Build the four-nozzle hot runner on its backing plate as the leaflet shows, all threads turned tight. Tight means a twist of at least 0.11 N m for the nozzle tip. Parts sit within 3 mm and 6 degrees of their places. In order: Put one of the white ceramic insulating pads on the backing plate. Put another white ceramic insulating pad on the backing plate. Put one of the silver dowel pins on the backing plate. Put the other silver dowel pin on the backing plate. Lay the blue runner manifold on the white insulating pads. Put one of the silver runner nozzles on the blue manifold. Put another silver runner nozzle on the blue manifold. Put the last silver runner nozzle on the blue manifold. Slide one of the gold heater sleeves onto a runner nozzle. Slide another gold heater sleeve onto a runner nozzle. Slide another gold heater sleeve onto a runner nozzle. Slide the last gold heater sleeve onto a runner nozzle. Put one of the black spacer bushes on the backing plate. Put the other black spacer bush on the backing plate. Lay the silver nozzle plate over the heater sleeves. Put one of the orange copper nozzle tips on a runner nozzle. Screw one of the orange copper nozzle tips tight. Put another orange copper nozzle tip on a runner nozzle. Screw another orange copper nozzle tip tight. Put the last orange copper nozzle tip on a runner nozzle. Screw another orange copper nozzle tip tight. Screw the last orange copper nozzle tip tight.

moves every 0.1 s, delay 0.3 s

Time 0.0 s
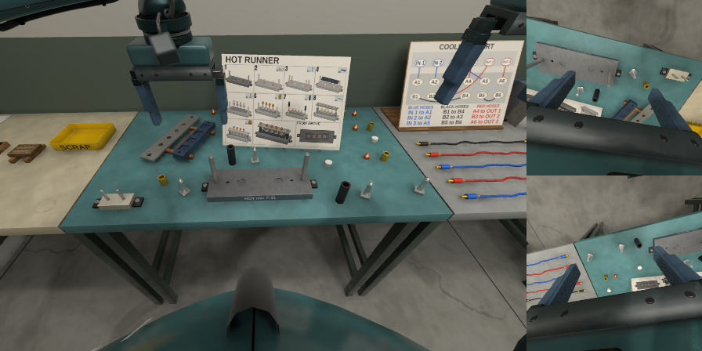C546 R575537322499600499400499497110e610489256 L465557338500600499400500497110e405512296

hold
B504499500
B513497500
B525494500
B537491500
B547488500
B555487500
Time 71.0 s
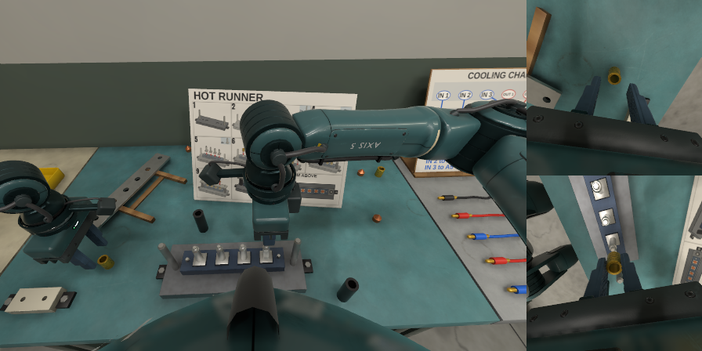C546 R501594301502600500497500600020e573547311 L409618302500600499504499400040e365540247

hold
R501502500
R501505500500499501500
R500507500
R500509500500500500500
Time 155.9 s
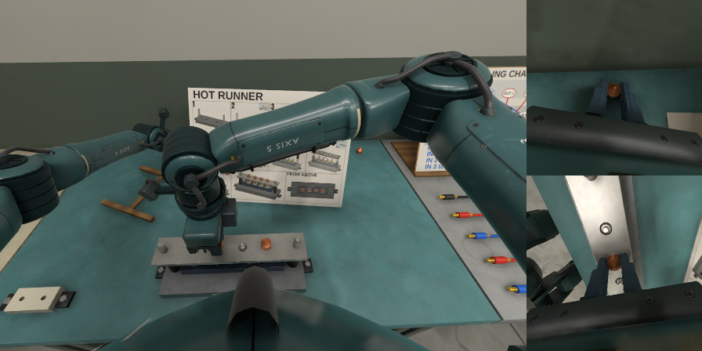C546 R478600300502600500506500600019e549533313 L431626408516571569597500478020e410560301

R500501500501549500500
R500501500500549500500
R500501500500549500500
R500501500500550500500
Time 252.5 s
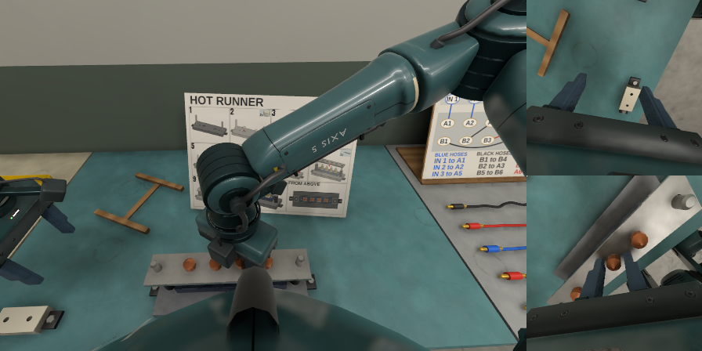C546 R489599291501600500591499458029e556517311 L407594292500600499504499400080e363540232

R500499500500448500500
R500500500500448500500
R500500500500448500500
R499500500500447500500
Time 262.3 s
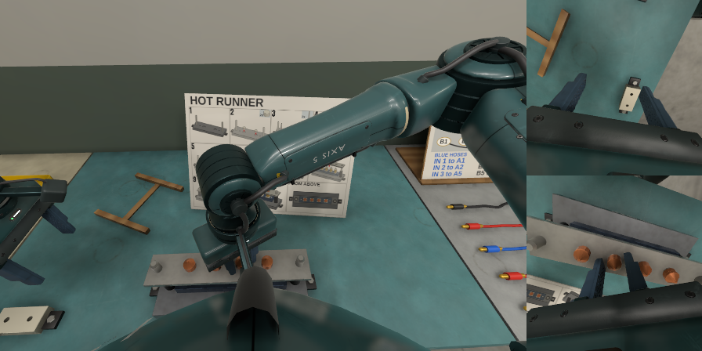C546 R489600292501600500419501441029e559529313 L407594292500600499504499400080e363540232

R500500500500459500500
R500500500500480500500
hold
hold
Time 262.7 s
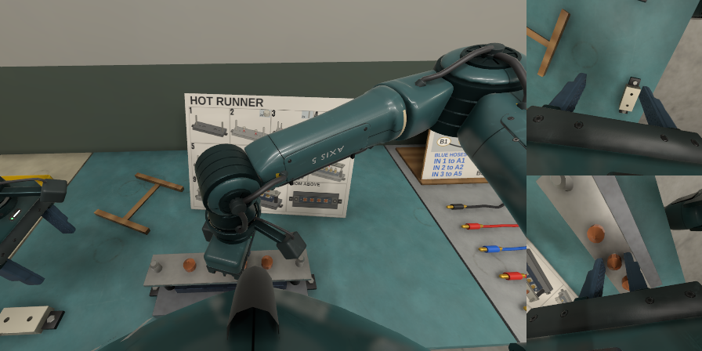C546 R489600292501600500488500401029e559531313 L407594292500600499504499400080e363540232

R500500500500501500470
hold
R500500500500500500500
hold
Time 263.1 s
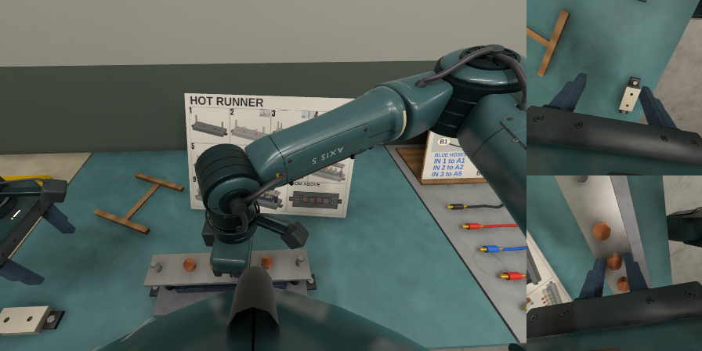C546 R489600292501600500492500400024e559531313 L407594292500600499504499400080e363540232

R500500500500512500500
R500500500500532500500
R500500500500547500500e498494499
R500500500500552500500
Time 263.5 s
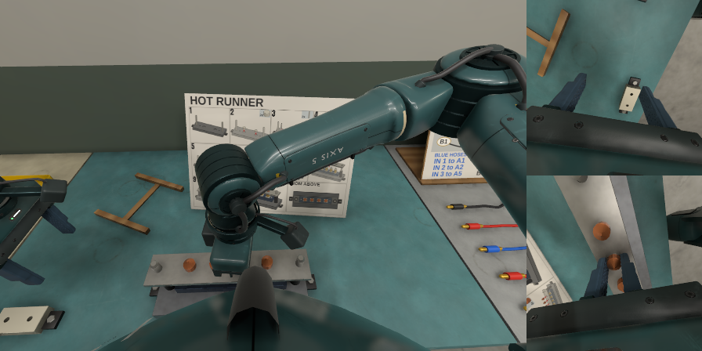C546 R489600292501600500485500401020e559531313 L407594292500600499504499400080e363540232

R500500500500552500500
R500500500500552500500
R500500500500552501500
R500500500500553501500
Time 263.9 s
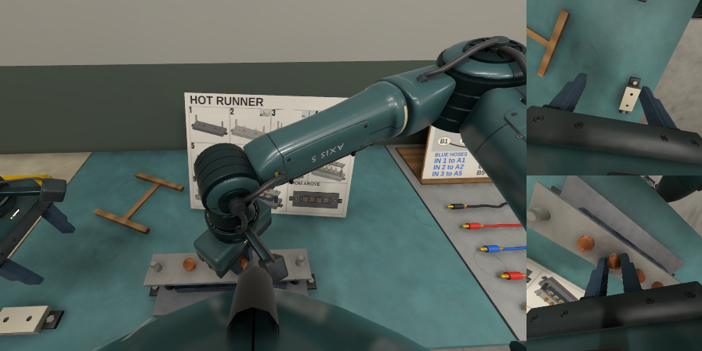C546 R489599292502600501423502437020e558529313 L407594292500600499504499400080e363540232

R500500500500553500500e500495500
R500500500500552500500
R500500500500552500500
R500500500500553500500
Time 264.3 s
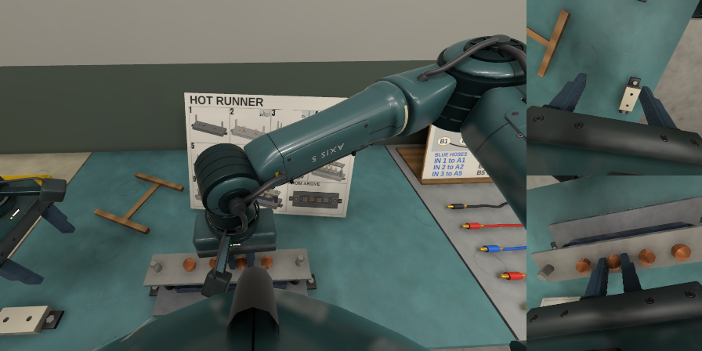C546 R489600292502600500401502510020e558528313 L407594292500600499504499400080e363540232

R500500500500553500500e499495499
R500500500500552500500
R500500500501552500500
R500500500501552500500
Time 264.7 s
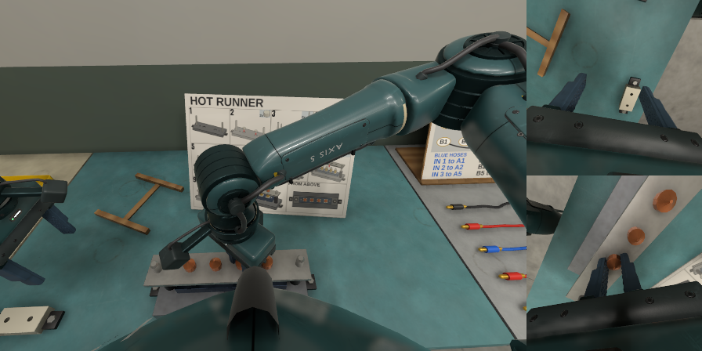C546 R489600292502600500437502578020e558527313 L407594292500600499504499400080e363540232

R500500500500552500500e499494499
R500501500500553500500
R500501500501553500500
R500500500501552500500
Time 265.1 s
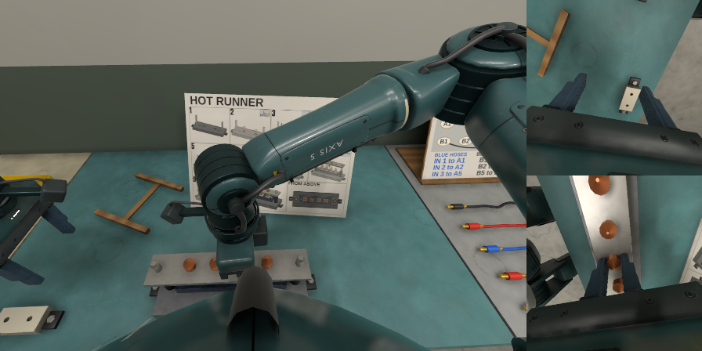C546 R489600291502600499510500600020e558525313 L407594292500600499504499400080e363540232

R500501500500552500500
R500501500500552500500e497493498
R500501500500552500500
R500501500500552500500
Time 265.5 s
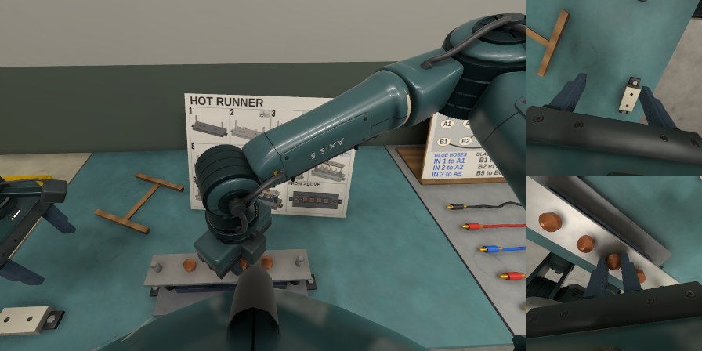C546 R489600291501600500571499571020e557524312 L407594292500600499504499400080e363540232

R500501500500553500500
R500501500500553500500
R500501500500552500500e497491498
R500501500500552500500
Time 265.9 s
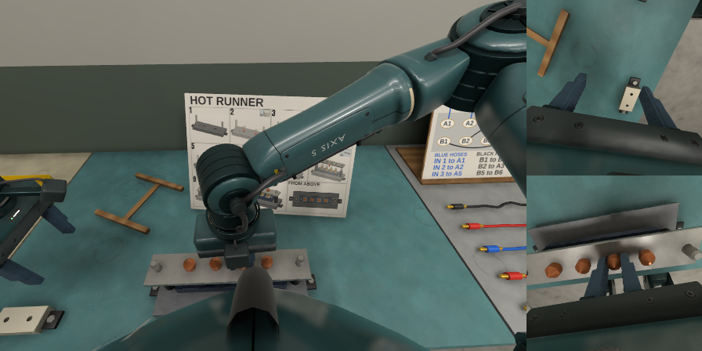C546 R489600292501600500599499490020e557521312 L407594292500600499504499400080e363540232

R500501500500541499500
R500501500500520500500
hold
hold
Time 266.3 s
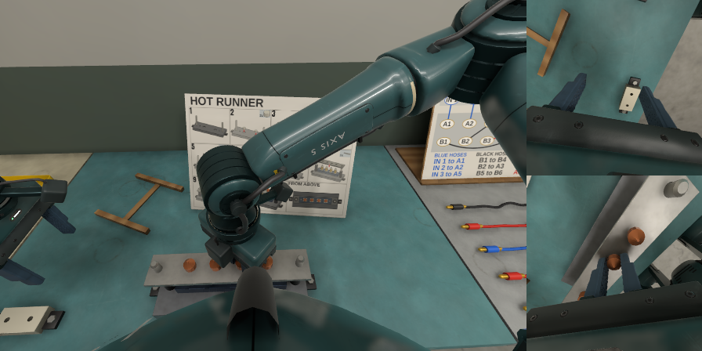C546 R489600292501600500572500430020e556518311 L407594292500600499504499400080e363540232

R500501500500499500510
R500501500500499500509
hold
hold
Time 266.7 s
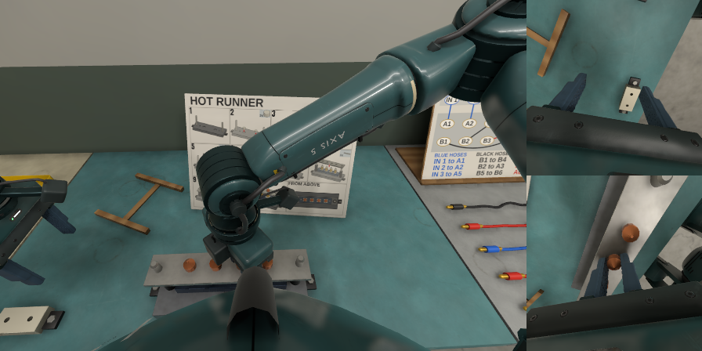C546 R489600292501600500564500424020e556517311 L407594292500600499504499400080e363540232

R500499500500496500500
R500499500500478500500
R500500500500459500500
R500500500500450500500
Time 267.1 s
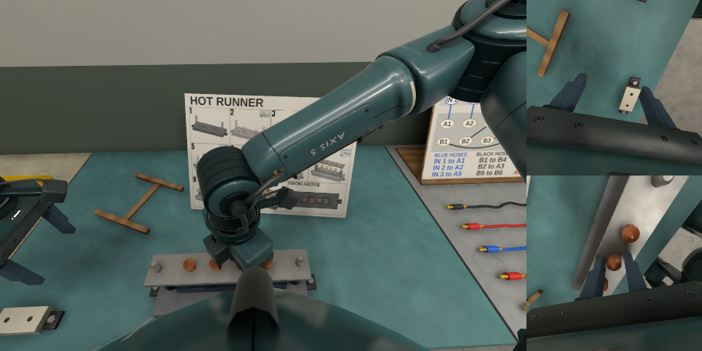C546 R489600292501600500567500425029e556518311 L407594292500600499504499400080e363540232

R500500500500448500500
R500500500500448500500
R500500500500448500500
R500500500500448500500
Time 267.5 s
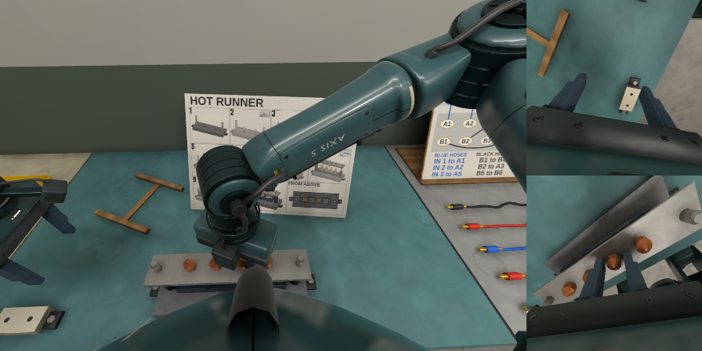C546 R489600291501600500597499475029e557520311 L407594292500600499504499400080e363540232

R500500501500447500500
R500500501500447500500
R500500500500448500500
R500500500500448500500
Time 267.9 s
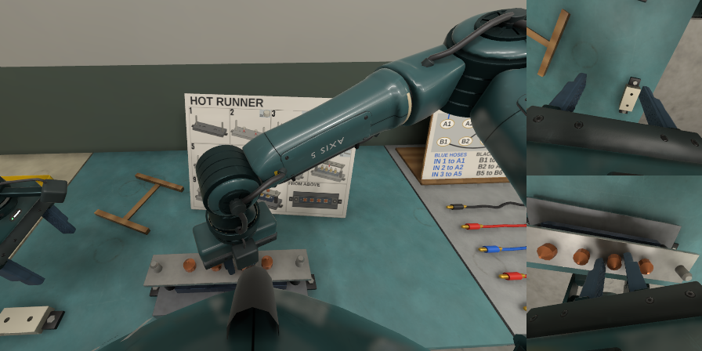C546 R489600292501600499581499559029e557524312 L407594292500600499504499400080e363540232

R500500500500448500500e500501500
R500500500500448500500
R500500499500448500500
R500500500500448500500
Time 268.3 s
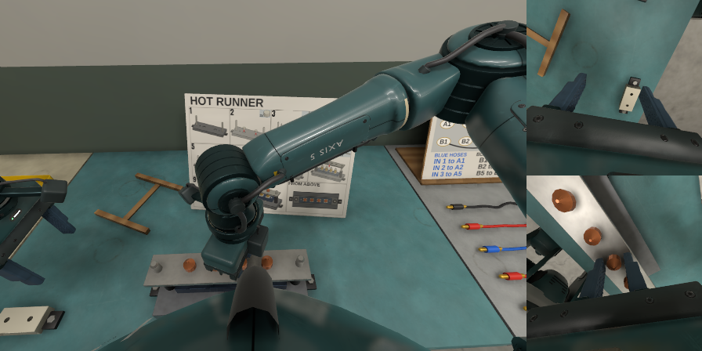C546 R489600292502600500515500599029e558525313 L407594292500600499504499400080e363540232

R500500500500448500500
R500500500500448500500
R500500500500448500500
R500500500500448500500
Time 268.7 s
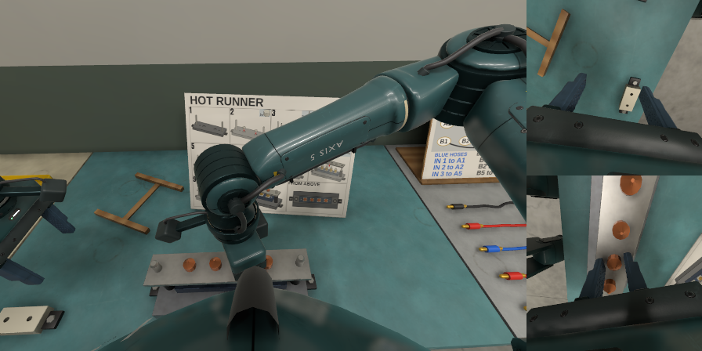C546 R489600292502600500441501581029e558527313 L407594292500600499504499400080e363540232

R500500500500448500500
R500500500500447500500e500501500
R500500500500447500500
R500500500500448500500
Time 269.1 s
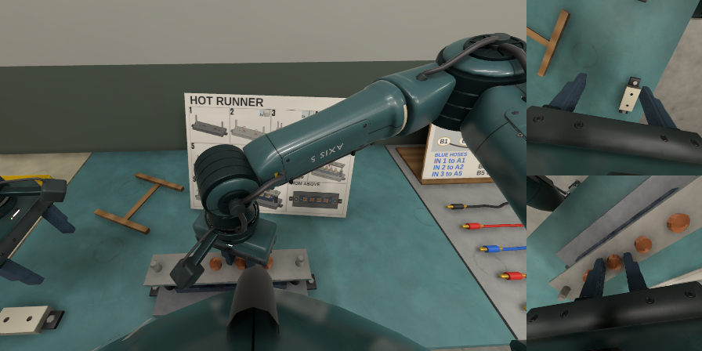C546 R489600292502600500401502516029e558529313 L407594292500600499504499400080e363540232

R500500500500448500500
R500500500500448500500
R500500500500448500500
R500500500500448500500
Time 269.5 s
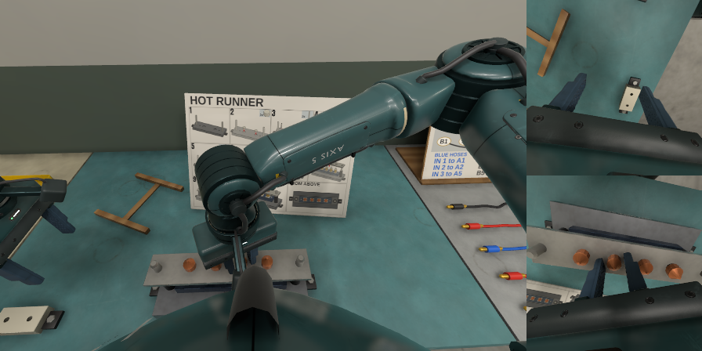C546 R489600291501600500419501441029e559530313 L407594292500600499504499400080e363540232

R500500500500451500500
R500500500500469500500
hold
hold
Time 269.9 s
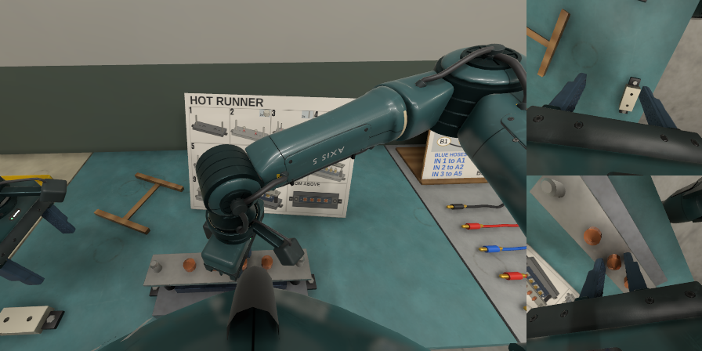C546 R489600291501600500474500403029e559531313 L407594292500600499504499400080e363540232

R500500500500500500471
hold
hold
hold
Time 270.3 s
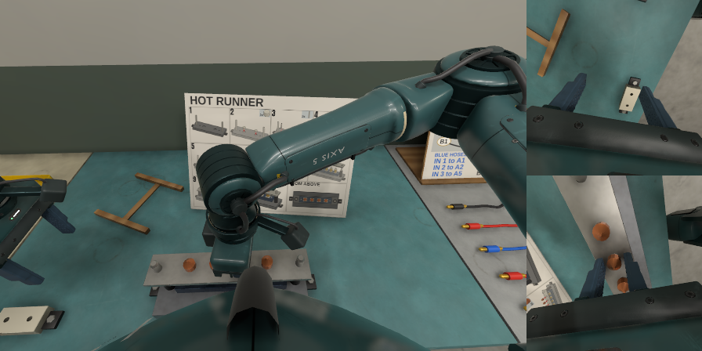C546 R489600292501600500492500400026e559531313 L407594292500600499504499400080e363540232

R500500500500504499500
R500500500500521499500e499495500
R500500500500539500500
R500500500500548500500
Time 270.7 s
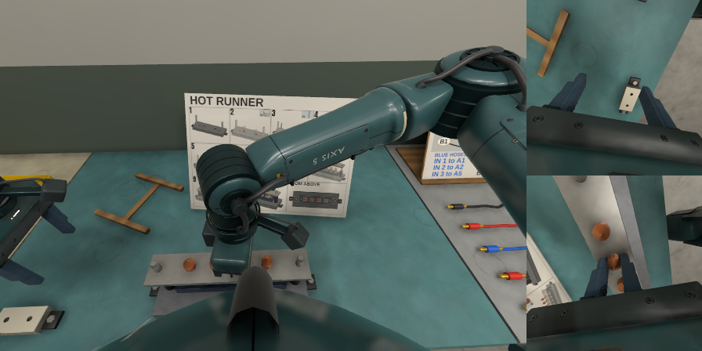C546 R489600291501600500490500400020e559531313 L407594292500600499504499400080e363540232

R500500500500550500500
R500500500500550500500
R500500500500549500500e501495500
R500500500500550500500
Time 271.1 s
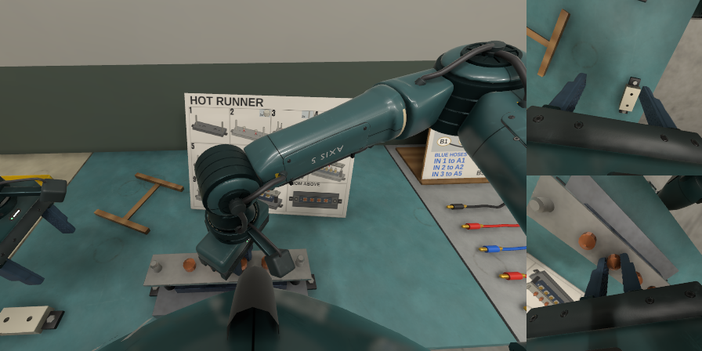C546 R489600292502600500431501427019e559530313 L407594292500600499504499400080e363540232

R500500500500550500500
R500500500500550500500
R500500500500550500500
R500501500500550500500e499495499
